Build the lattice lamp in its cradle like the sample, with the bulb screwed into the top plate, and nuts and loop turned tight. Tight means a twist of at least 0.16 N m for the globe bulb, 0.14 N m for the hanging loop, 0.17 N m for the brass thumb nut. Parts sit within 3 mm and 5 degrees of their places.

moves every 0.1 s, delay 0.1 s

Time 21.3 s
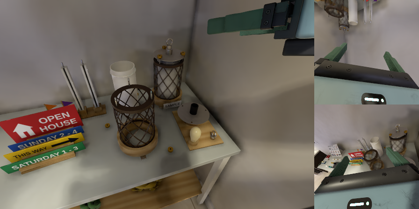C540 R535515328434529570575521563110e620480234 L380496291524544586409480536110e362534198 E488541

hold
B501501499
B503505495
B505510491
B508516486
B511521482
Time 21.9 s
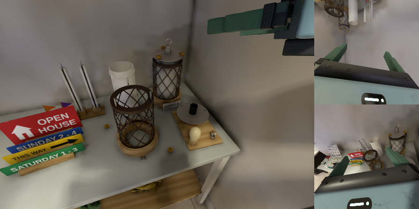C540 R535515328434529570575521563110e619480233 L380496291524544586409480536110e360534199 E488541

B513524478
B516527475
B517530472
B518533470
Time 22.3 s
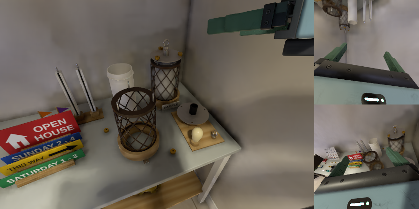C540 R535515328434529570575521563110e620480234 L380496291524544586409480536110e362534198 E488541

B519535468
B520536467
B520535467
B520535468
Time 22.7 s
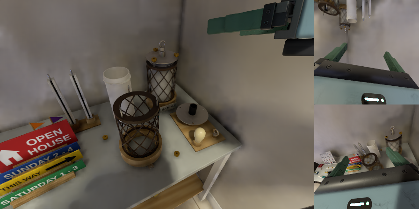C540 R535515328434529570575521563110e620480234 L380496291524544586409480536110e362534198 E488541

B520534469
B518532471
B516529473
B514526476
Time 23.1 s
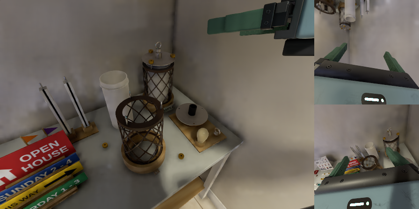C540 R535515328434529570575521563110e621480234 L380496291524544586409481536110e362534198 E488541

B512522480
B510517484
B507513488
B504508493
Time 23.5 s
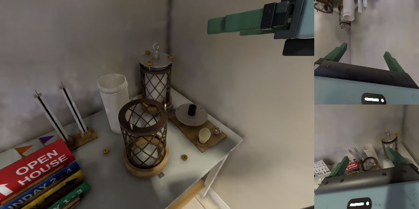C540 R535515328434529570575521563110e621480234 L380497291524544586409481536110e362534198 E488541

hold
hold
hold
hold
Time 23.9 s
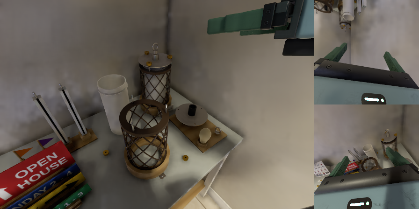C540 R535515328434529570575521563110e620480234 L380496291524544586409480536110e362534198 E488541

hold
hold
hold
hold
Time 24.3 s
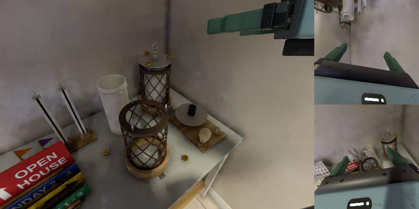C540 R535515328434529570575521563110e620480234 L380496291524544586409480536110e362534198 E488541

R500501500 L500501501
R499508502499500500500e499506503 L499508503499500500500e500506502
R499517503e499515504 L499517504e499515505
R500520502e499522500 L500520502e498522507
R501512499e500521495 L501512498e499519505
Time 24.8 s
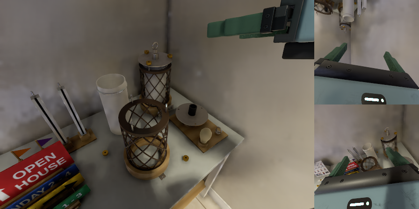C540 R535517327434530569575521562110e620480233 L380498291524545586409481536110e362534197 E488541

R501503496501500500500e501514493 L501503495501500500500e500510502
R500497496 L501497495e500503500
R500498499 Le500500499
R500501501500500500500 L500501501500500500500
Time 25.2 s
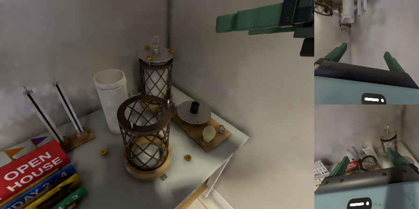C540 R536513323434529570575521563110e621480227 L381494286524544586409480536110e362534195 E488541

hold
L500501501500500500460
L501503503500500500460
L504507508500500500460
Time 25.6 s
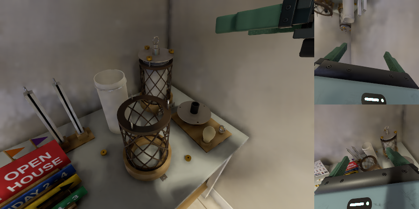C540 R536514323434529570575521563110e621480228 L381495286524544586409480536105e362534195 E488541

L505518514500500498460
L504531518501501497460
L500542519501501495500
L497547518501501494500
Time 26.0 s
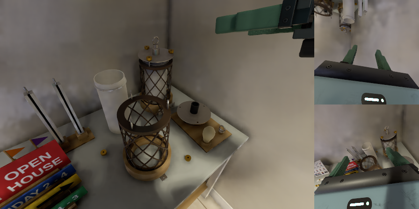C540 R536514323434529570575521563110e621480228 L383502291526543586408482536048e361542200 E488541

L499548521501501493500
L504544526501501493500
L512538531499501494500
L518532536498501495500e503510511
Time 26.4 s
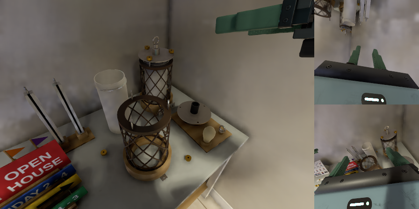C540 R536514323434529570575521563110e621480228 L383523301531539587408491537036e363566211 E488541

L524525540498501496500e500498515
L528519542497500497500e499493523
L529514542495499498500e502494535
L530512542494498499500e507499547
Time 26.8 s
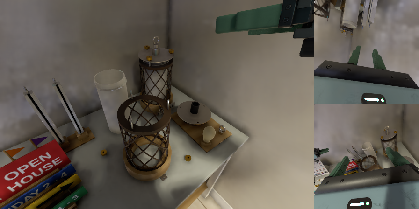C540 R536513323434529570575521563110e621480227 L393534318535540585408498538036e364567218 E488541

L531510542494498500500
L533509542493498500500
L532507541493497501500
L532507540492497501500
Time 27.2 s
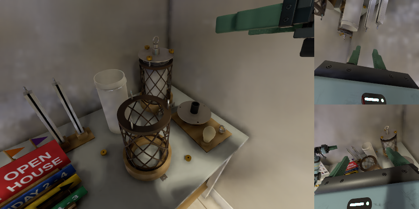C540 R536513323434529570575521562110e621480227 L406539337533548581407503536036e369566240 E488541

L532507540491496501500
L533508540490496502500
L533510539490496503500
L532510539489495503500
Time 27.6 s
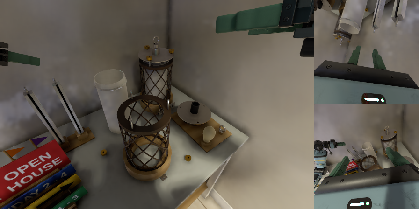C540 R536513323434529570575521562110e621480227 L421543355528560575405506531036e381562262 E488541

L531512539488494504500
L531514538488493505500
L529518536487492505500
L527522534486492505500
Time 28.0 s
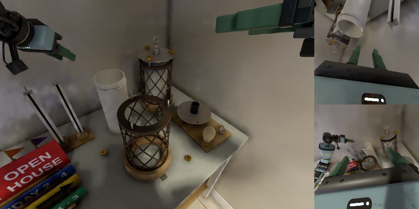C540 R536513323434529570575521562110e621480227 L435548372518574565402505522036e398553280 E488541

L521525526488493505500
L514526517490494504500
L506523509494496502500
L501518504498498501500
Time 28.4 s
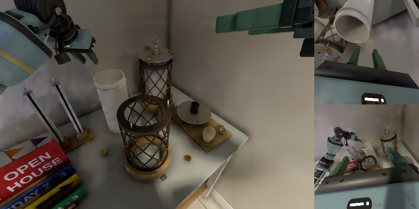C540 R536514323434529570575521563110e621480227 L445558383506586551401501511036e418545289 E488541

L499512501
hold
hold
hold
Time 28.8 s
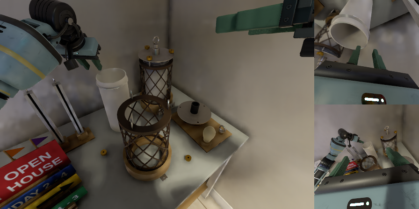C540 R536513323434529570575521563110e621480227 L445564384504587550400500509036e420547290 E488541

hold
L502501503501499500500
L504501508502497500500
L508501518505495500500
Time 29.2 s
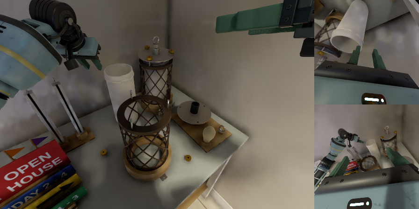C540 R536513323434529570575521563110e621480227 L446564385504586551400500508036e420547290 E488541

L509500526507493500500
L509504523507493500500
L507507517506495500500
L503514509
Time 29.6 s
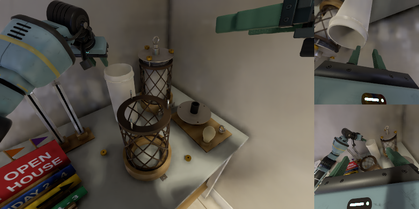C540 R536513323434529570575521563110e621480227 L449565394499582558400500499036e428545292 E488541

L501518503
L500519500
L500515500
L500508500
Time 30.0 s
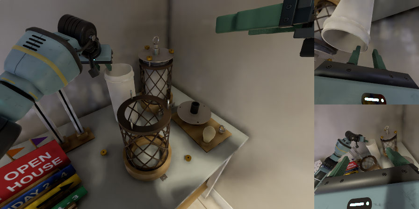C540 R536513323434529570575521563110e621480227 L450572396498580560400500497036e429548292 E488541

L500503499
hold
L499500500500500500464
hold
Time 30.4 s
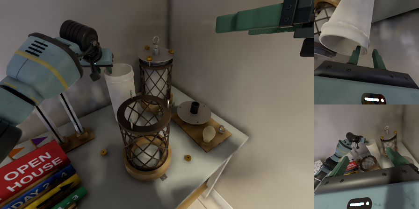C540 R536513323434529570575521563110e621480227 L450574396498580560400500497036e428550292 E488541

L500500500
hold
hold
hold
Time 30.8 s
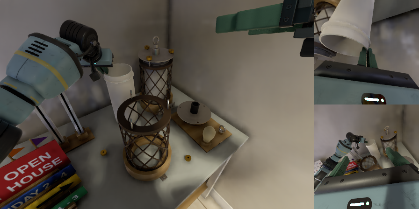C540 R536513323434529570575521563110e621480227 L450574396498580560400500497005e428550292 E488541

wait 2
L500499500500500494500
L500497500501499488500
L500494500501500486500
L501490501501500488500
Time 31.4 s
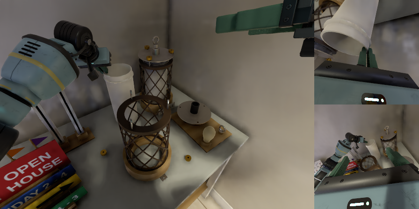C540 R536514323434529570575521563110e621480227 L450574396506580560401511497006e427551291 E488541

L502485500501500492500
L502480499
L503468499501500498500
L505456499502500498500
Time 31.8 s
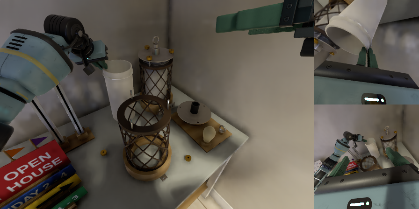C540 R536513323434529570575521563110e621480227 L450568396513579560402519497007e426549291 E488541

L511449495504502499500
L515449491506503499500e499487499
L513448486506503499500
L510450482506502499500
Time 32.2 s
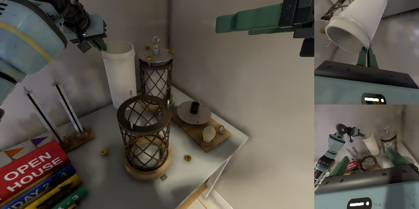C540 R536514323434529570575521563110e621480227 L455547393515576564402519501007e427540292 E488541

L506450479505502499500
L504450477504503499500
L503450476503503499500
L503451476502503499500
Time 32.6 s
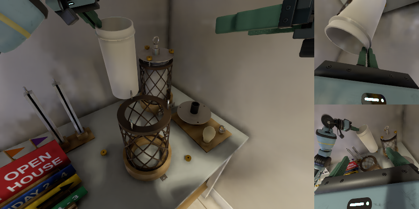C540 R536514323434529570575521563110e621480227 L458523382518572567402518507007e423531290 E488541

L503452474502503499500
L504452472502503499500
L506455470501503499500
L509458468499504499500
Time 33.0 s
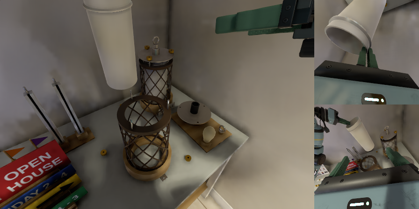C540 R536514323434529570575521563110e621480227 L459505372520572566402517511007e422522288 E488541

L514467466498504499500
L520476464498503498500
L526489463497504498500e499493498
Re501500500 L531501464497504498500e494495496
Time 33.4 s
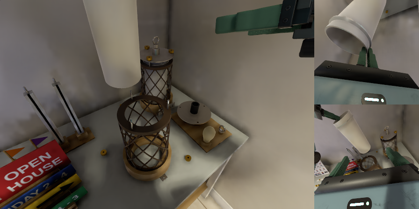C540 R536514323434529570575521563110e621480228 L466493356524575561403518516007e424513285 E488541

Re501500500 L532506468497504498500e492494495
L530506473497503498500e493492494
L521501481498502499500e497489494
L511495488e498492495
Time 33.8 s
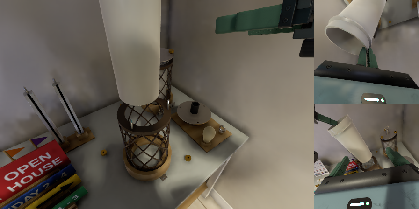C540 R536514323434529570575521563110e621480228 L480495342527578556404519521007e421509283 E488541

L504494494e500495498
L501497498500500498500e500499500
Le499501500
hold
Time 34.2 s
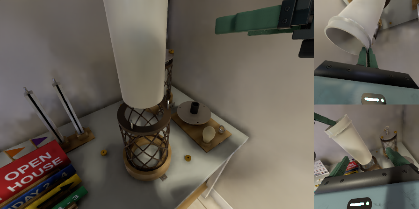C540 R536514323434529570575521563110e621480228 L481494341528578555404519521007e421508282 E488541

L500498499
L500503499499500498500
L499510499498500498500e493504500
L499513499498500498500e490501498
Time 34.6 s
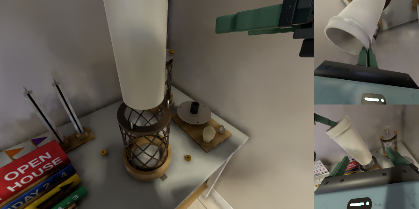C540 R536514323434529570575521563110e621480228 L481496341528579555404520520007e421508282 E488541

L499513499498500498500e491503499
L500514498
L500515499
L499511499
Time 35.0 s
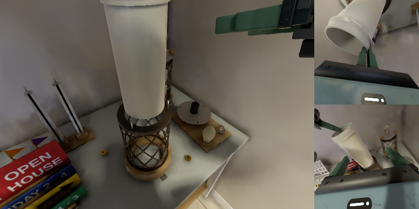C540 R536514323434529570575521563110e621480228 L481503341529580553404521520007e417511282 E488541

L500504499
L501500499
hold
L500498499
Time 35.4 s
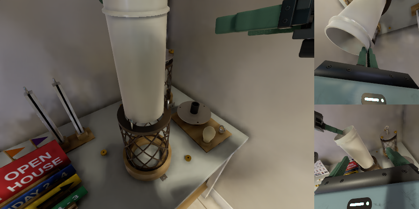C540 R536514323434529570575521563110e621480228 L481506341528580553404521520007e415513283 E488541

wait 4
L500497499
hold
hold
hold
L501494499
L501492500
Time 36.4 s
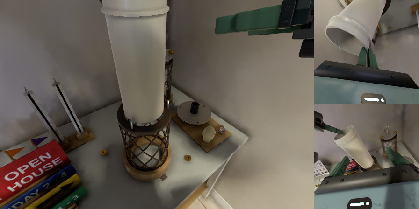C540 R536514323434529570575521563110e621480228 L481506341528580553404521520007e415513283 E488541

L501496500
L500502499
L500504499
L500504499
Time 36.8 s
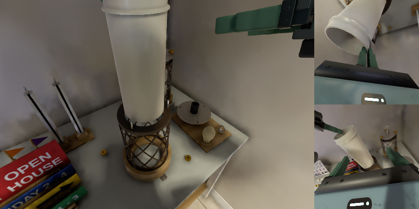C540 R536514323434529570575521563110e621480228 L481505341528580553404521520007e416513283 E488541

hold
hold
hold
L500504499
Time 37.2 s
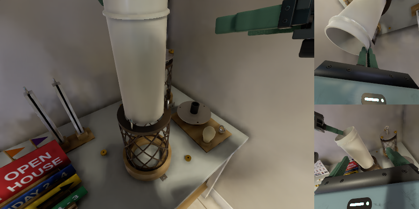C540 R536514323434529570575521563110e621480228 L481507341528580553404521520007e415514283 E488541

L500513499
L500527498
L500537497
L500545497500501499500
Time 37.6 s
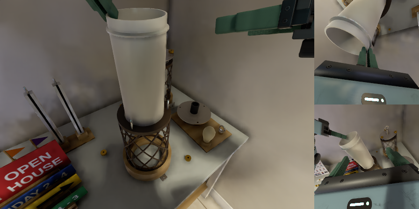C540 R536514323434529570575521563110e621480228 L481518341528580554404521520007e411521284 E488541

L500549498
L500551498
L501551498
L500551498
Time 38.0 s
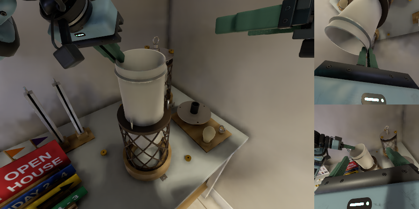C540 R536514323434529570575521563110e621480228 L481541341528579554404520520007e404536283 E488541

L500550498
L500545498
L500540498
L501528498
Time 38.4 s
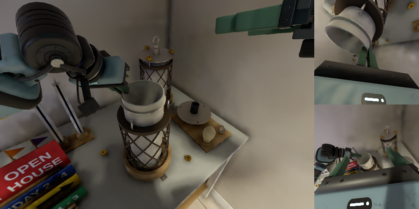C540 R536514323434529570575521563110e621480228 L481563341528579554404520520007e401549281 E488541

L501518498
L500510498
L500507498
hold
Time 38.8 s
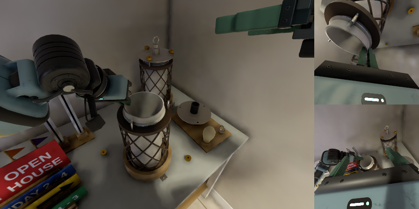C540 R536514323434529570575521563110e621480228 L481569341528580554404520520007e400552281 E488541

hold
hold
L501499499500500499513
hold
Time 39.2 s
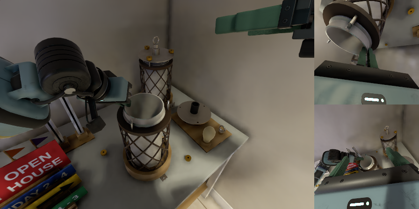C540 R536514323434529570575521563110e621480228 L481570341528580554404520520008e400553281 E488541

hold
hold
R502501503501500501460 L499497500
R506502507502501502460 L500490500
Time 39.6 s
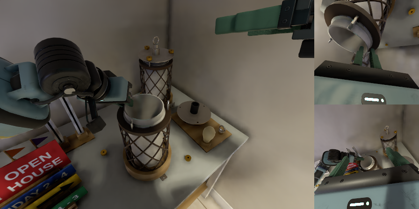C540 R536514323434529570575521563110e621480228 L481570341528580553404521520020e400553281 E488541

R513507515504502504460 L500482501
R521512524507503507500 L500476500
R528519530509504509500 L500478500500500500500
R531525531509504510460 L502486501500499498500
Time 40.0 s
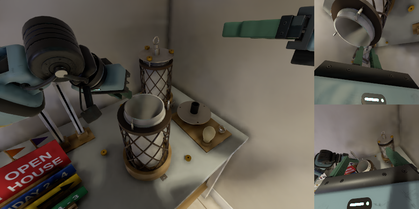C540 R544518331435518574576522562101e628486234 L481561341529579554404521520020e401549282 E488541

R530530529508504509469e532553529 L501493501501497495538
R526535526507504507500e526556525 L501495500502495491500
R519539524506501504500e522561523 L501494500502494487500e491508493
R512542523504497501500e517563522 L501494500501493484500
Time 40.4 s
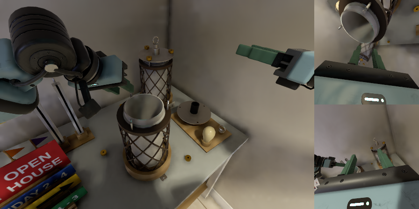C540 R556532343437501578576524561063e643510247 L482557340534575557406530515041e400549281 E488541

R505542521500494498500e510555519 L501494500501493483500
R498541518496491495500e503548519 L501495500501493484500
R494537517494490492500 L501495499501494485500
R495536517491491490500 L501494499501495484500
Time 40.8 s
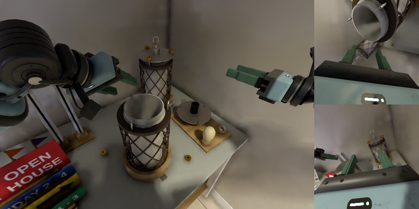C540 R557551352429505571570521568063e648535256 L482555341545565562415552507058e396554278 E488541

R498537517488492489500 L500494499500495482500
R500536517486495489500 L500494498499494482500
R501535516485498489500 L501494498499495482500
R503533515485500488500 L500494498499496482500
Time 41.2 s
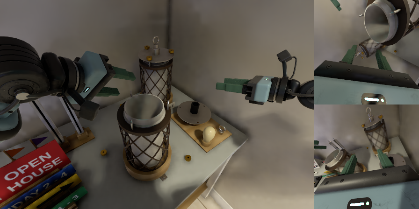C540 R556567360425529560566524571063e645552265 L482552340555552566432573500058e393562274 E488541

R503532515485501488500 L500494498499496481500
R503530515485503489500 L500494498498497481500
R503530515485505489500 L500494498498498482500
R503528514486507489500 L500493498498498482500e498517489
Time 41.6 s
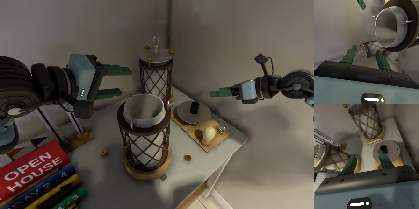C540 R557581367434554552572528563063e639561275 L482550339564536568455589495058e392572269 E488541

R503528514487508488500 L500493497497498481500
R502526514488509488500 L500493497497499481500
R500525514490511489500 L500494498497500481500
R498523514491512488500 L499494498497501481500
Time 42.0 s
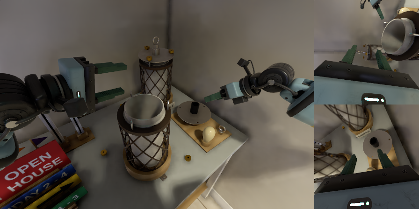C540 R558593373451573547584526548063e631566285 L482547338571520568482598490058e392580265 E488541

R496522514493512488500 L499494497497501482500
R493520514495513488500 L500494497496502482500
R490518514497514488500 L500494497496503482500e505515491
R487516514499513489500 L499494497497502483500e504513492
